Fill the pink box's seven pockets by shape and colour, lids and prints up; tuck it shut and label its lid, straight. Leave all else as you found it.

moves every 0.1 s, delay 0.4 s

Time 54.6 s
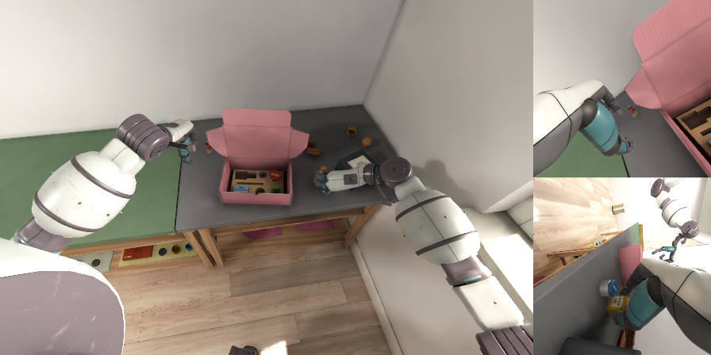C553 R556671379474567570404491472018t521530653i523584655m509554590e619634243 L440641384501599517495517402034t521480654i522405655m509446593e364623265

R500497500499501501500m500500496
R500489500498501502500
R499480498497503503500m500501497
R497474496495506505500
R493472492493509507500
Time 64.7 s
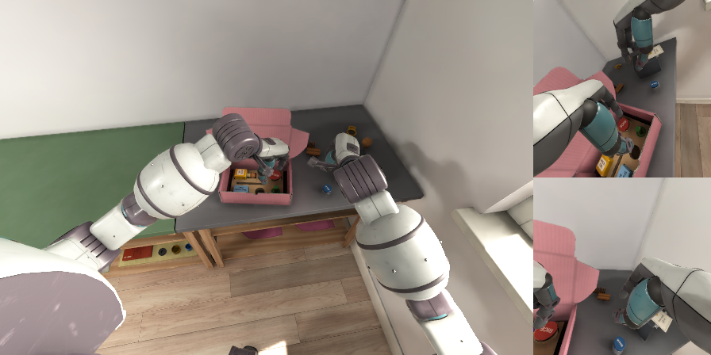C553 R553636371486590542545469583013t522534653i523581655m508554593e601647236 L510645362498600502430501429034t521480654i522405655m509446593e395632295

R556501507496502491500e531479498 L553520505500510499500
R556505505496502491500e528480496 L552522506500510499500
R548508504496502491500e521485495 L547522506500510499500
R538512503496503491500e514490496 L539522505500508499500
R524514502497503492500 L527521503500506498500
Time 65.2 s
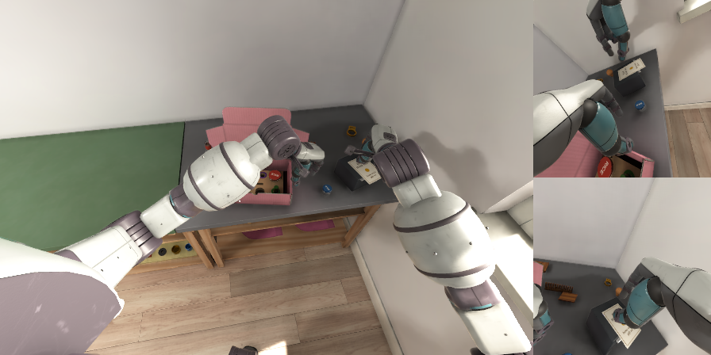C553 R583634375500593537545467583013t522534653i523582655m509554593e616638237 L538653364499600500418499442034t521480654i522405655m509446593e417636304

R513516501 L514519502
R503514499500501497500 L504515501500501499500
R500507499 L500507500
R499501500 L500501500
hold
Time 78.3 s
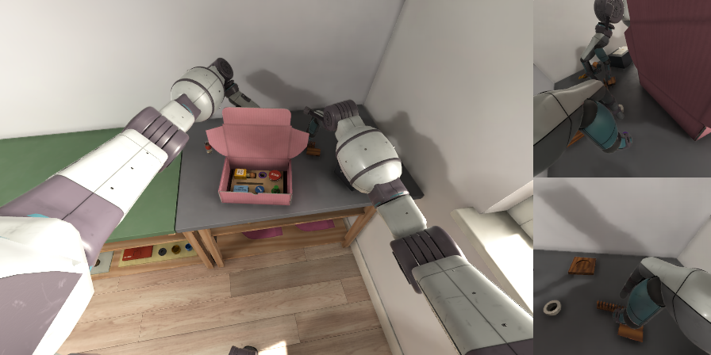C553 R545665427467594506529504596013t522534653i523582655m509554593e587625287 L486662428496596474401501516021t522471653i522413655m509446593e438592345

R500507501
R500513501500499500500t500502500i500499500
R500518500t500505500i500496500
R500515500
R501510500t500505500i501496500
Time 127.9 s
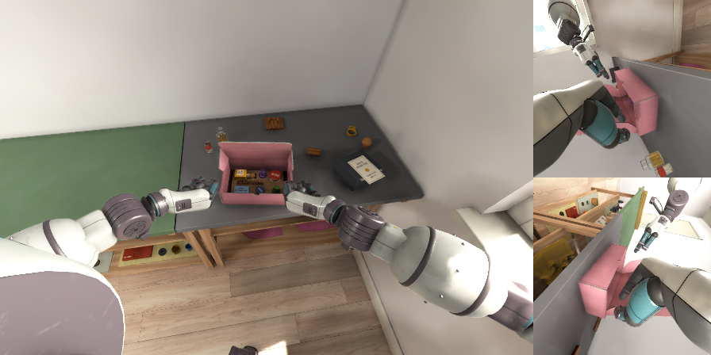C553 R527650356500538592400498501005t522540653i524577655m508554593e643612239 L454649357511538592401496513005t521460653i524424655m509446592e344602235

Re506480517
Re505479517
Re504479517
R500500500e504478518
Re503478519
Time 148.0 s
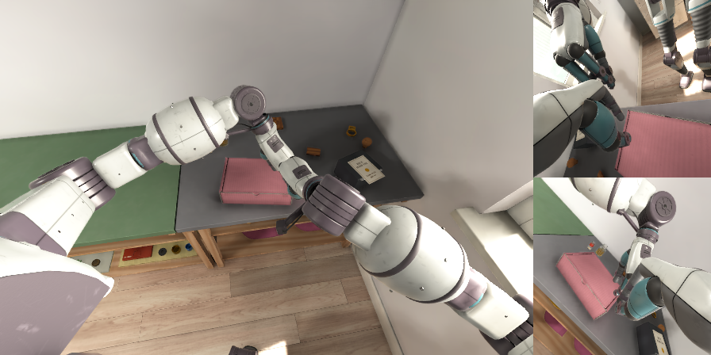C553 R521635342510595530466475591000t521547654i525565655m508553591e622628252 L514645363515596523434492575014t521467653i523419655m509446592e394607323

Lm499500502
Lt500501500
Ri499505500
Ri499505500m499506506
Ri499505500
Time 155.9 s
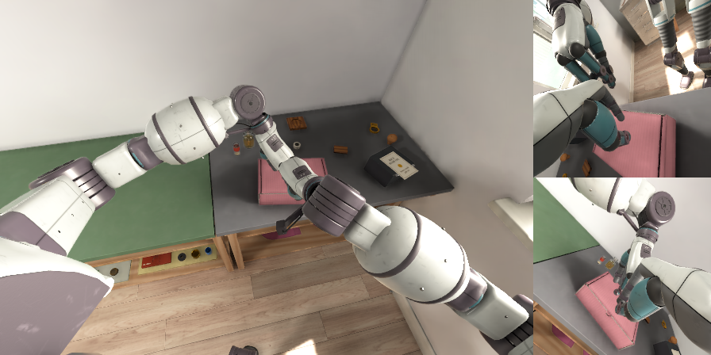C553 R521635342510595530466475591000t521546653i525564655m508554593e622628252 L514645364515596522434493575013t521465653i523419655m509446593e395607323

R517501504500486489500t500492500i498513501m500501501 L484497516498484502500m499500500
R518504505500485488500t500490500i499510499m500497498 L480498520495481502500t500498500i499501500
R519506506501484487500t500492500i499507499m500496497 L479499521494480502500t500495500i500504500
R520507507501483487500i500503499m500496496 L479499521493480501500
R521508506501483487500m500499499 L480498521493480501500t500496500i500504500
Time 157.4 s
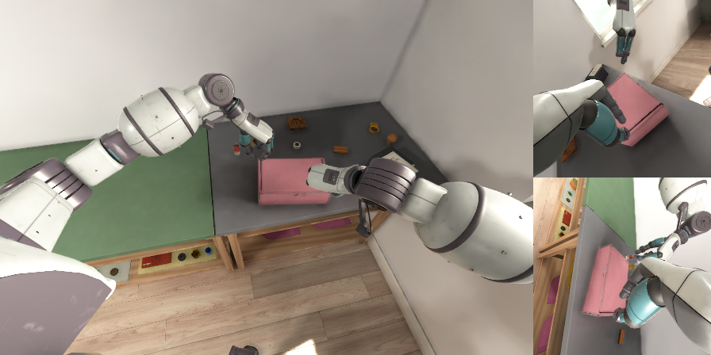C553 R549639349532580550411508545012t521535653i523581655m508555593e649597249 L495644381498600504402497518001t522458653i524427655m508446593e385603318

R526505502501484487500 Lt500496500
R527505502501483487500 Lt500496500i500502500
R527505502501483488500 Lt500497499i500504499
R529505502502484488500 Lt500496499i501506499m501500497
R529505502502484487500 Lm501501496
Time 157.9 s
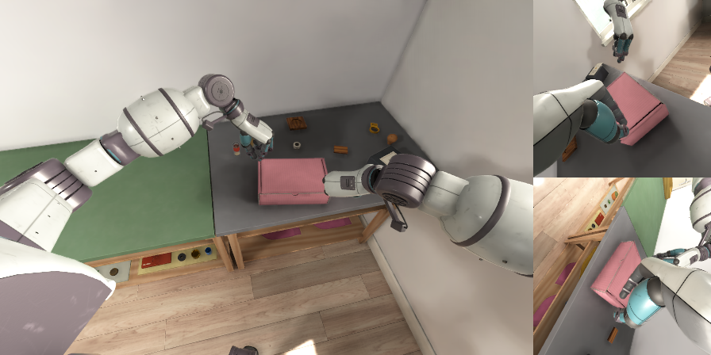C553 R562642351533571562406528518012t521535653i523581655m508555593e656585246 L495644381498600504402497518000t522452653i525434655m508446593e384603318

R529505502502484487500 Li501504499m500500496
R530505503501484487500 Lm500500496
R531505502501484487500
R532505503502484487500 Li500504499m500500498
R533505504502484487500 Lt500497499i500502499m500500501
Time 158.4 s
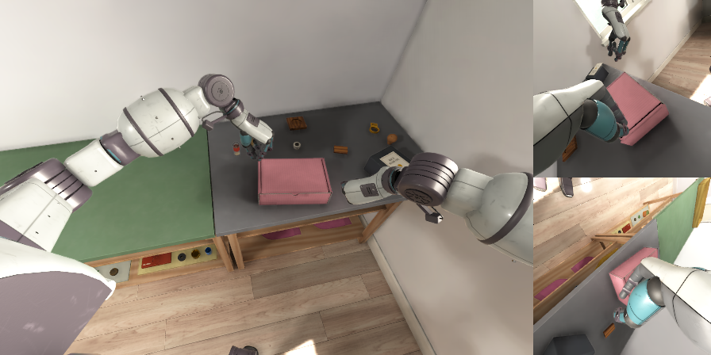C553 R575644352528562573413548493012t521535653i523581655m508555593e661575241 L495644381498600504402497518000t522451653i525435655m509446590e384603318

R533506504501483487500
R535505506502484487500 Lt500498499i500501500m500500502
R535506506502484487500e504487493 Li500498500m500500503
R536507507502484487500 Lm500500503
R536506508502484487500 Li500499500
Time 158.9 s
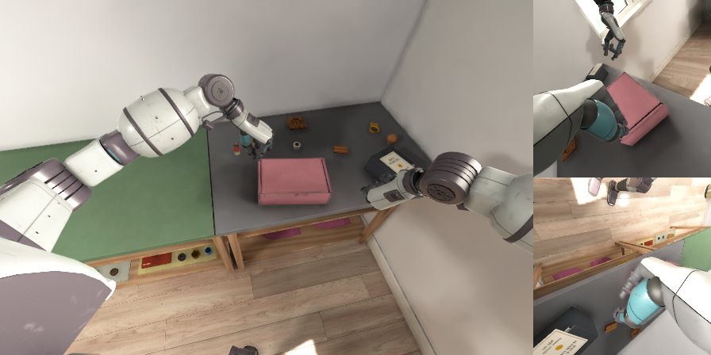C553 R591646354519554582430566473012t521535653i523581655m508555593e664568236 L495644381498600504402497518000t521452654i525436655m509446587e384603318

R536508508502484487500 Lm500500501
R536508509502484487500
R536508509502484486500
R535508510502484486500
R532509511502484487500
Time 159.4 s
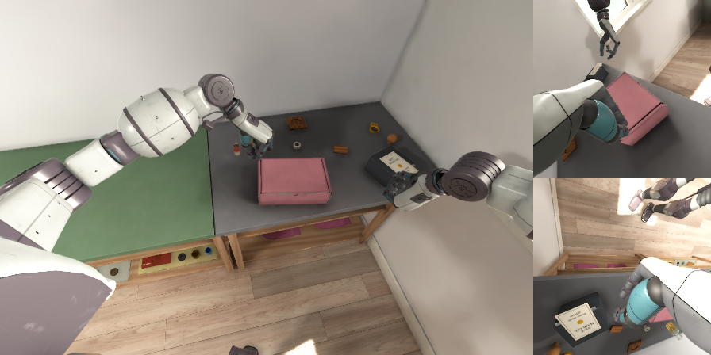C553 R608649358507548587457580459012t521535653i523581655m508555593e666562232 L495644381498600504402497518000t521453654i525437655m509446591e385603318

R529510511502485487500
R522511511502486488500
R516512511501488490500 Lt500497499
R509512511501491493500
R504512510501495495500
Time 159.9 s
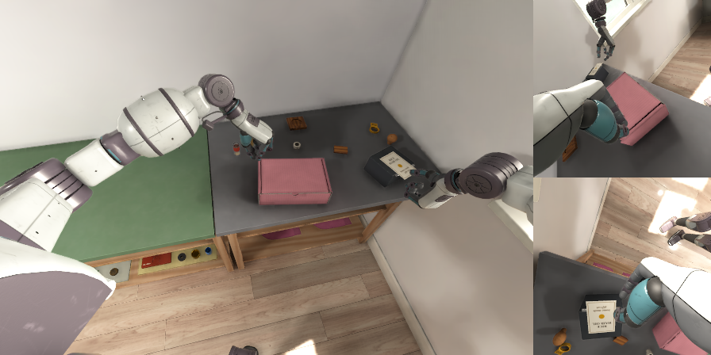C553 R625653363492545589489588454012t521535653i523581655m508555593e666561231 L495644381498600504402497518000t521453654i525437655m509446591e385603318

R501508506
R501503502500500499500
hold
hold
Li500498501
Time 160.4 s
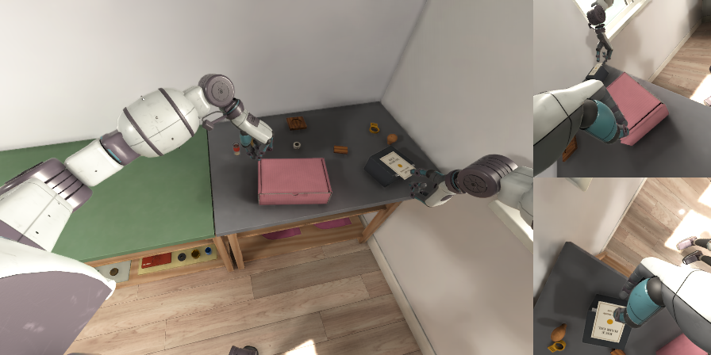C553 R631659368483545588509589456012t521535653i523581655m508555593e665562235 L495644381498600504402497518000t521453654i526437655m509446591e385603318

hold
hold
R499502505 Lt500494498i501504498m500500498
R499503509501501500500e497500510 Lt501488496i502511496m500500496
R498504513 Lt501488496i502511496
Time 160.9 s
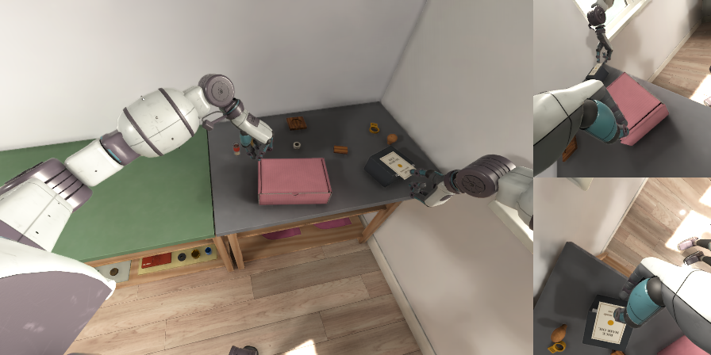C553 R631659368484545588509589456012t521535653i523581655m508555593e665563235 L495644381498600504402497518000t521453653i525435655m509446591e385603318

R498502513t500503500i500497500 Lt500497499i500503499m500500496
R498503512t500506500i500494500 Lt500499499i500501499m500500496
R498501510t500504499i500495499m500500499 Li500501500
R499500507t500501500i500498500
R500500502t500501500i500498500 Lm500499500
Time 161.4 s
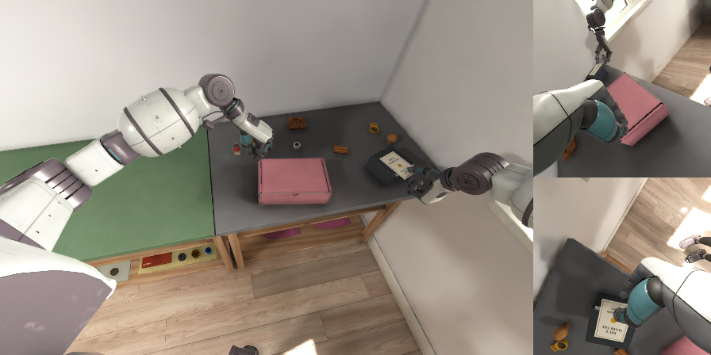C553 R631660372485544588508590456012t521535653i523581655m508555593e664563239 L495644381498600505402497518000t521450652i526435655m509446587e385603319

Rt501505499i501495499m500500499 Li500502499m500500501
Rt500501500i500498500m500500501
Rt500503500i501496500m500500501
Rt499498501i500497501
Rt500499500i501495500
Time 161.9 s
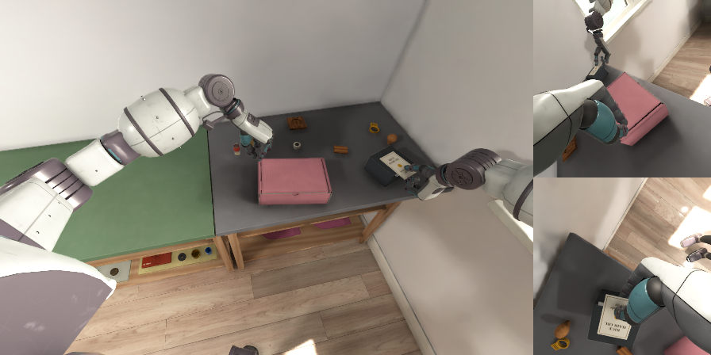C553 R630661375485545588508590456004t521540653i524575655m508555592e663564242 L495644381498600504402497518000t521451652i526434655m509445584e385603318

Ri501494500
Rt500504499i500497499m500500499
Rt501509498i501494497m500500497 Lm500500501
Rt500500501i500497499m500499500
Rt500503499i501494498m500499500
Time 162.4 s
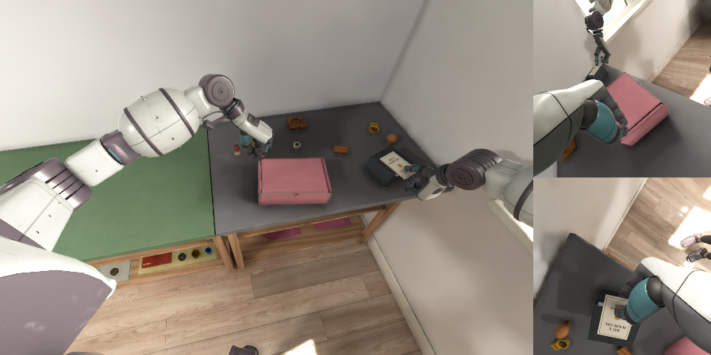C553 R630661375485545588508590456001t521541653i525569655m508555593e663564242 L495644381498600504402497518000t521451652i526434655m509446585e385603318

Rt501507498i502491498m500500497
Rt501511497i502488496m500500496
Rt501512497m500500496 Lt500497500
Rt501513496i501492497m500500496
Rt501512496m501500496 Li500502499
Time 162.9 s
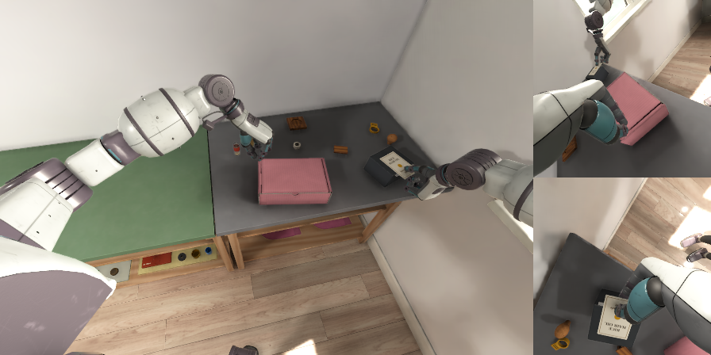C553 R630661375485544588508590456000t521542653i525563654m508554592e663564242 L495645381498600504402497518000t521451652i526434655m509446585e385603318

Rm501500496
Rm500500496
R502498498m500500496
R503493495m500500496
R506486491
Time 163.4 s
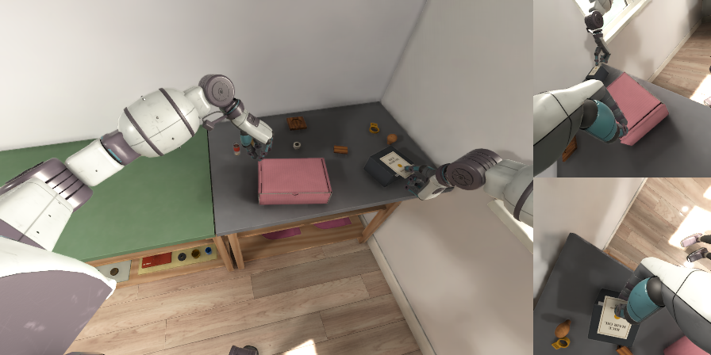C553 R630660375485544588508590457000t522543653i526560654m509554585e663564242 L495644381498600504402497518000t520450653i526434655m509446586e385603319

R508479487500501501500t501513497i501491497m500501498
R509472485500502501500
R508469484499503501500
R503469486499503502500m500501500
R496473489500503502500
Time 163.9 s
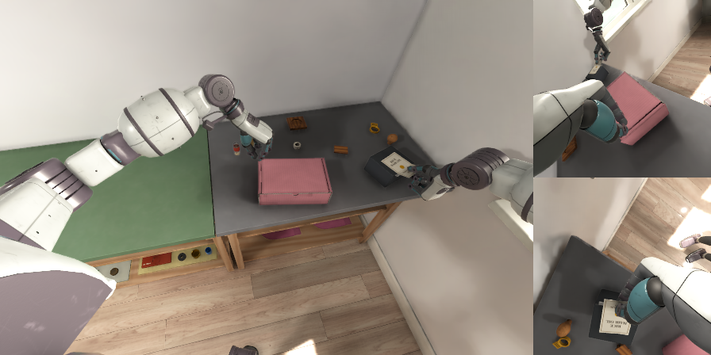C553 R631657372485545588508590456000t521544652i526560654m509554579e664563239 L495645381498600504402497518000t520450653i526434655m509446586e385603318

R484481492500504502500
R471489495499505502500
R459494499499506503500e497501515
R448497502499506503500e495504523
R442499503500507503500t502513496e493508529
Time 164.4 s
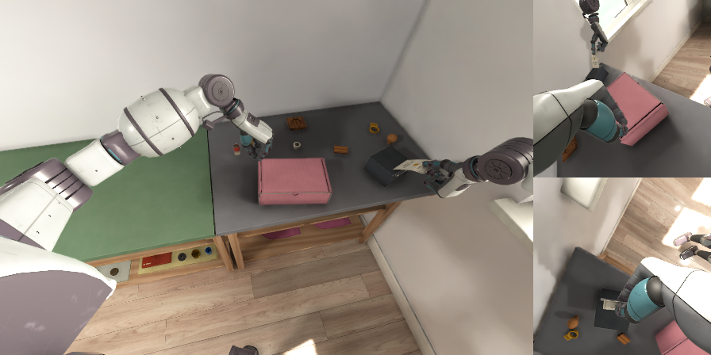C553 R632643366488544589503590456000t521544653i526559653m509556579e667557230 L495644381498600504402497518000t520450653i526434655m509446586e385603318

R439500503500507503500e490511533
R439500502499507504500
R439498503499507504500
R439501502499507504500
R439501502500507504500
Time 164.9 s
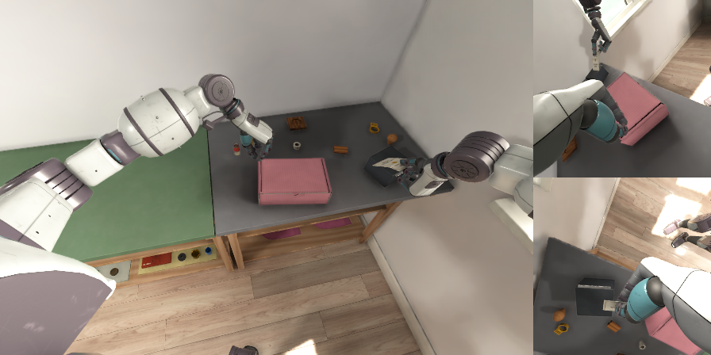C553 R609640365496545589494589455000t521544653i526559653m509556579e665558237 L495644381497600504402497518000t520450653i526434655m509446586e385603318

R439500503500506504500
R440500503499507503500e474515544
R440500503499507503500e471514545
R439499502499507503500
R439500502499507504500
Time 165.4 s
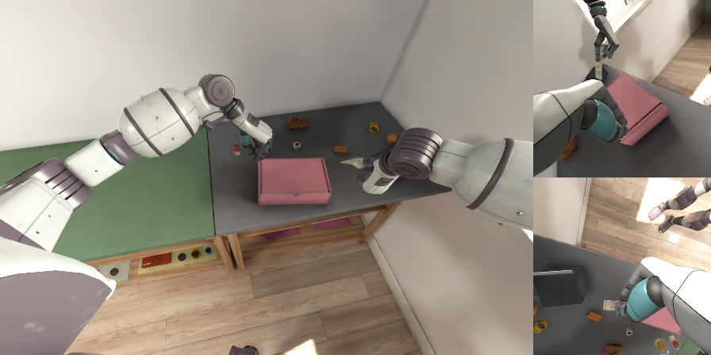C553 R579640367504546589483588455000t521544653i526559653m509556579e658566256 L495644381497600504402497518000t520450653i526434655m509446586e385603318

R439500502500507504500
R442500503500507504500
R444500502499506503500t503513496i501492497
R454499503500505502500
R466500501500504502500
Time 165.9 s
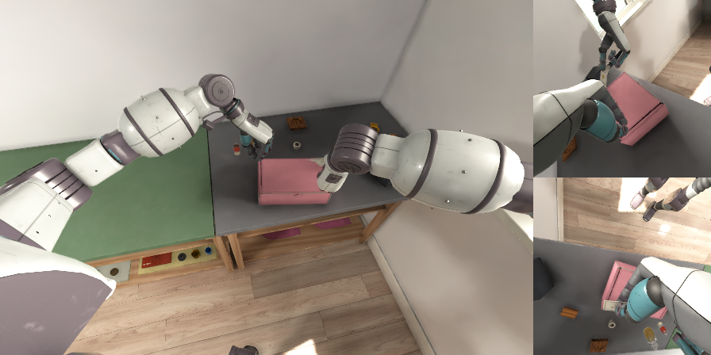C553 R549640369512548587472585456000t521544653i526559653m509556579e643574278 L495644381497600504402497518000t520450653i526434655m509446586e385603318

R480501500
hold
R498500500
hold
R500500500
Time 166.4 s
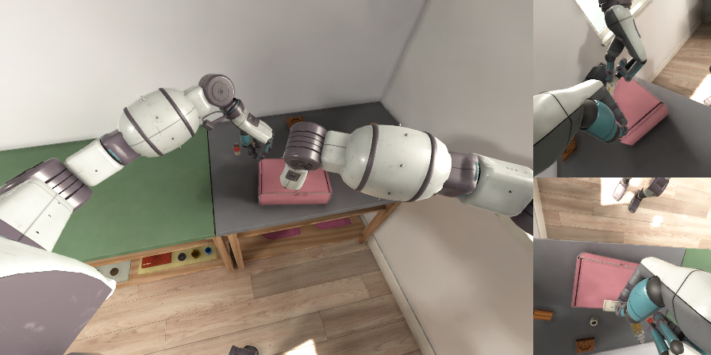C553 R526640370518549585464584459000t521544653i526559653m509556579e625582294 L495644381498600504402497518000t520450653i526434655m509446586e385603318

hold
R500501499500501498500 Lt501499499
R500502498500502497500
R499504497500503495500
R500504497500503494500
R499504497500503493500
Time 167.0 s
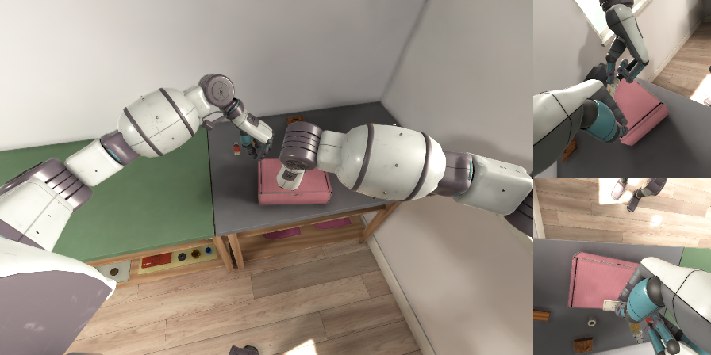C553 R525640370517549585464584459000t521544653i526559653m509556579e623582295 L495644381498600504402497518000t520450653i526434655m509446586e385603318

R499503497500503494500t504513496i501493497
R499504497500503494500
R499503497500502495500 Lt500498500
R499502498
R500501499500501499500
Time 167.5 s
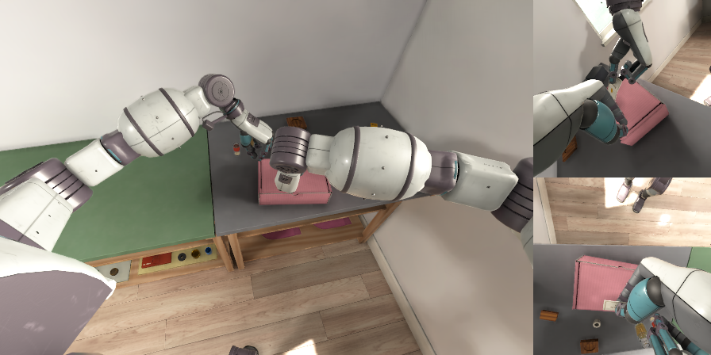C553 R525642368526547584470587460000t521544653i526559653m509556579e619583299 L495644381498600504402497518000t521451652i526434655m509446586e385603318

hold
Lt501498499
hold
R500501502 L504501500
R500503506500502501500i501495498 L510502500
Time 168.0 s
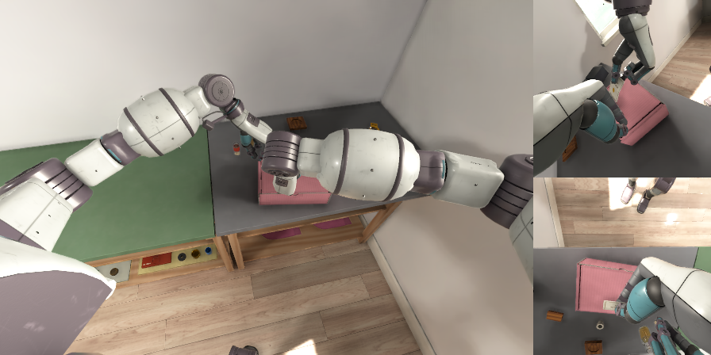C553 R525643367531546583474588461000t522544653i526559653m509556579e616583301 L495644381498600504402497518000t520450652i526434655m509446586e385603318

R500507506 L520503501
R500510501 L530505503500499500500
R500513496 L539506503
R501514493499500501500 L545507503
R501513493498500500500 L545508503
R501511493496500500500e500501500 L540513502
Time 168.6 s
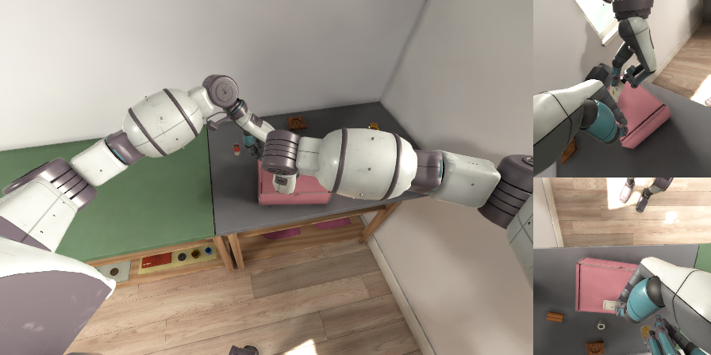C553 R525645369532546583473588462000t522544653i526559653m509556579e615584302 L499645381498600504402497518000t521450652i526434655m509446586e388604320

R500509496496500500500 L530515501
L522516500
R499501500 L515515500
L512514499
L507511499
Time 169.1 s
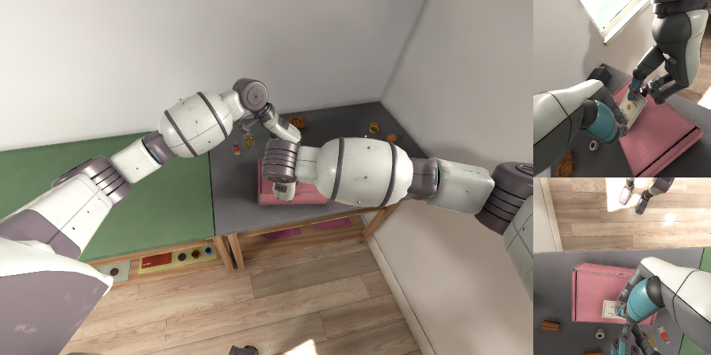C553 R525651366532548581473587459000t522544653i526559653m509556579e614587300 L519649382497600504402497517000t521450652i526434655m509446586e404609326

hold
hold
hold
hold
L500506500
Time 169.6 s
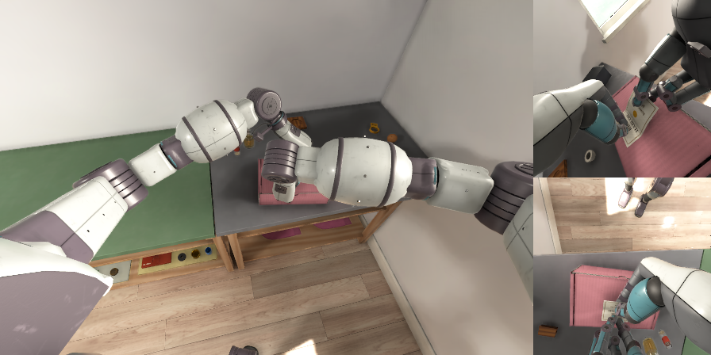C553 R525652366532550581472586458000t522544653i526559653m509556579e615586300 L527656382497600504401497517000t521451652i526436654m509446586e411613327

L500507500t500497499i500499501
L500507500
hold
Lt500497499i500498500
hold
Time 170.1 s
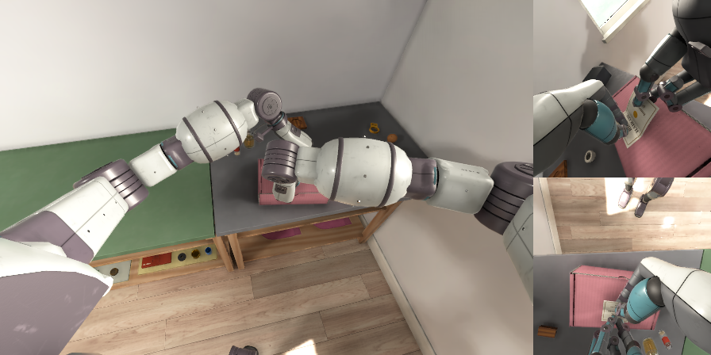C553 R525652366532550580472586457000t522544653i526559653m509556579e615587300 L528656382498600504401497517000t521452652i526437654m509446586e411613326

hold
R502495501 L499508500i500498501
R504492502t503510497i501496499 L499510500t500498499
R506489503t501503499i500498499
R505490503t500499500i499500500 Li500497501
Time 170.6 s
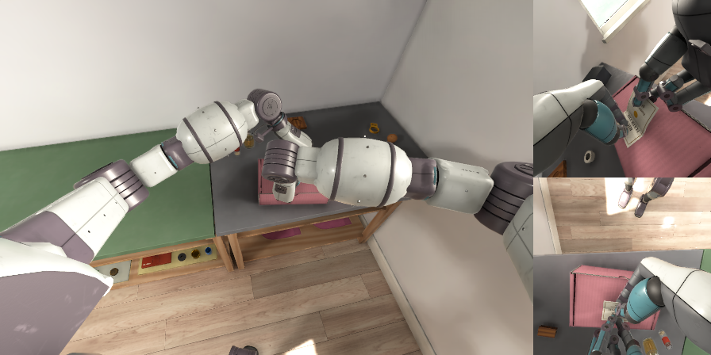C553 R525652366532550580472586457000t522544653i526559653m509556579e615587300 L528656382498600504401497517000t520452652i526437654m509446586e411613326

R504492503i500499500
Rt501498500 Lt501491498i501503499
Ri501498499 Lt502484495i502510496m500500498
Rt500496500i500498499 Lt502482494i501512495m500500497
Rt500494500i499504500m500499504 Lt502483495i501513495m500500496
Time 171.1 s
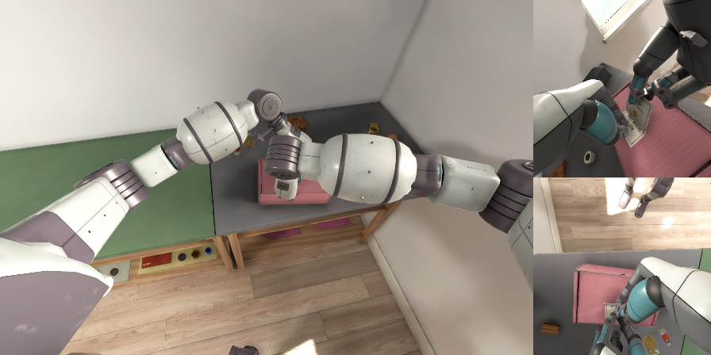C553 R526650367532550580472586457000t521544653i525562654m509556579e616585300 L528656382498600504401498517000t520453652i527438654m509446586e411613327

Rt500494500i498512500m500498508 Lm500500496
Rt500497500i499512499m500498509 Lm500499497
Rt500500501i499511498m500500509 Li500513495m500499498
R500500500t500502500m500500503 Lt503483495i500513495
R499500499t500503500i499505500m500500503 Li500513495m500499499
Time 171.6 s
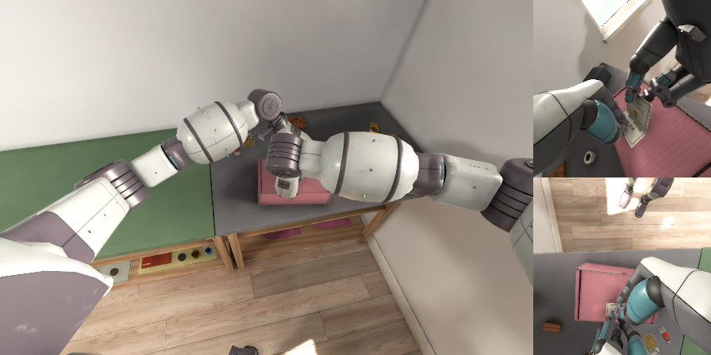C553 R527649367532550580472586457001t521540653i525567655m509556580e616584300 L528656383498600504401498517000t520450652i528438654m509446583e411613327

R499500498t500503500i499502501m500500502
Ri499500501 Lt504482494i501514494
R499500499i499498501m499500502
R499499499t500501500i500497501
R500500498i500497500
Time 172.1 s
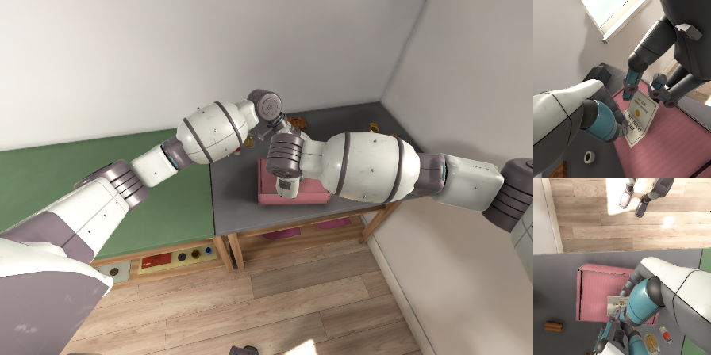C553 R527649367532550581472586458008t521538653i524580653m509554590e617584300 L528656383498600504401497517000t519450653i527439654m509444579e411613327

R500500498i500496500
R500500498i500495499
R500499498i501494499
R501499496
R501499493i501493498
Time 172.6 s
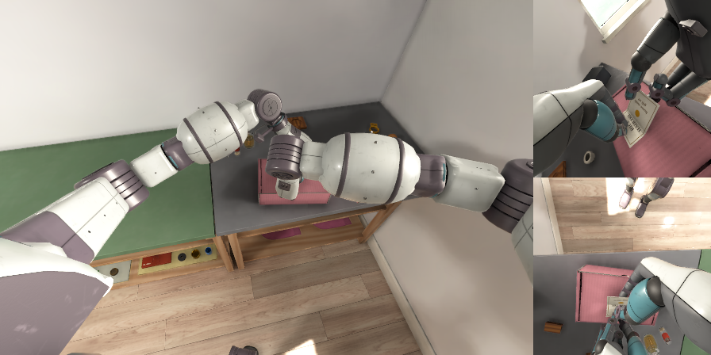C553 R527648366532550581472586458006t522540653i523580656m508554593e617584300 L528656382498600504401497517000t518450653i526438654m509444579e411613327

R501498488i501493498
R502497485i499500500 L499509500
R505495485i500502501 L499503499
R509491486t500498500i500504501 L499497497e496495502
R514486488t500495500i499506500 L500494491
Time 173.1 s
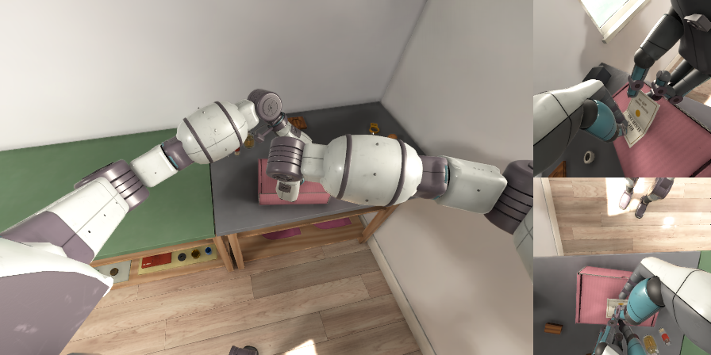C553 R527648364532550581472586458003t522541653i524575655m508554593e618585299 L528656382498600504401497517000t518450653i526438654m509444579e411613327

R519481489t500491500i499509500 L500492484i502515494
R527477493t500490500i498510500 L500498478
R534473498t500489500i499511500 L500505479
R537471504t500490500i499509500 L500512486
R535474505 L499515493
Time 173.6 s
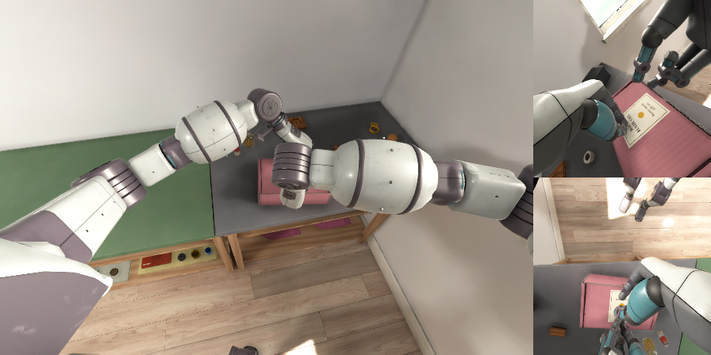C553 R530644355532550581472586458006t521539653i524577655m508554593e622583295 L528655380498600504401497517000t518449653i526437655m509444579e410612326

R529480505 L499512498t505486495i503512495m500500498
R521487503 L499507499t504494498i501504499m500499497
R512500501 L500502497t503498499i501500500m500500499
R506507502 L500496494m500501504
L500494488t502499499i500498500m500502507
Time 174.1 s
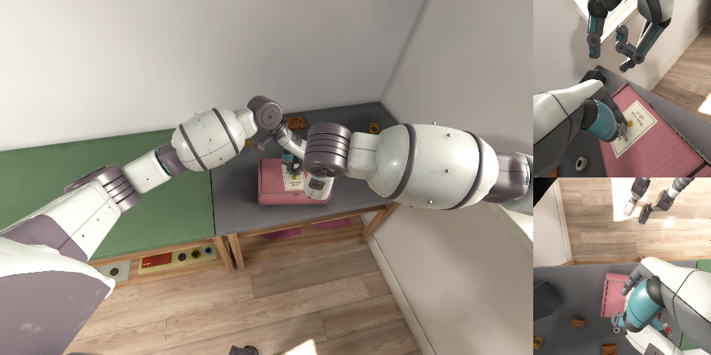C553 R546631355532550581472586458028t521524654i522592655m508554593e636573287 L528657373498600505401497517000t518449653i525437654m509444579e407614324

L500493484t503496499i500499500m500502509
L500500479t503491498i500503499
L500506480t503487497i500506498m500500502
L500512487t503490498i500504499m500499499
R500502500 L500514495t503494499i499500500m500500499
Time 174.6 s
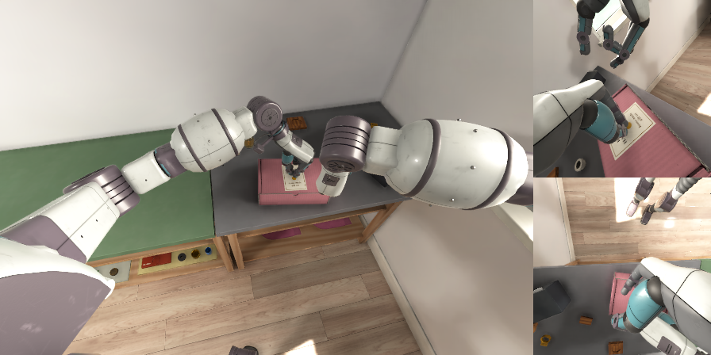C553 R552629356532550581472586457030t521523653i522592655m508554593e640571283 L527655370498600505401497517000t518452653i527438654m509445581e406614323

L500511499t503496499i499500500m500500502
L499508499t503495499i499501500m500500503
L500501500m500500503
L499493499t504494499i500502500m500500502
L496481497t503502500i499495501m500500502
